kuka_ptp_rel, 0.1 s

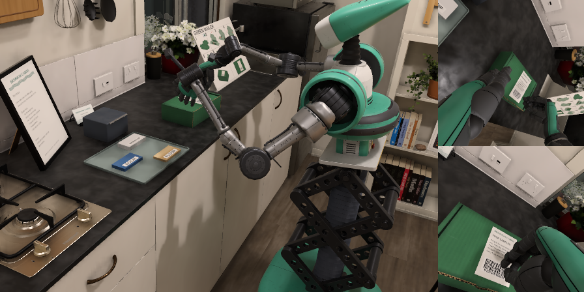R joints 85 13 -63 87 35 -101 67, 591 3 1021, 5 -2 -100, 98 -20 5, 0, tips 12 41 122, 22 51 126, 3 53 126, -13 54 123, -29 55 110. L joints 45 33 4 102 86 -95 103, 529 186 1131, 1 -100 0, -59 -1 81, 30, tips 55 -104 74, 27 -143 97, 4 -153 102, -17 -144 98, -40 -123 85. Torso joints 232. Base. Camera -161 1501 1631, 36 -81 -46, -90 -44 6

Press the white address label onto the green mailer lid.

R: PTP_REL {A1 -0.05, A2 2.29, A3 1.29, A4 2.62, A5 1.25, A6 0.10, A7 -2.08}
R: GRIP(78.9)
R: SET_thumb({thumb_x 0.6, thumb_y -15.7, thumb_z -1.5})
R: SET_index({index_x -0.5, index_y 14.2, index_z -1.2})
R: SET_middle({middle_x 0.8, middle_y 17.1, middle_z -1.7})
R: SET_ring({ring_x 0.5, ring_y 15.3, ring_z -1.8})
R: SET_little({little_x 1.2, little_y 13.4, little_z -3.7})
L: PTP_REL {A1 0.05, A2 -0.02, A3 -0.08, A4 0.03, A5 -0.05, A6 0.02, A7 0.06}
L: GRIP(29.5)
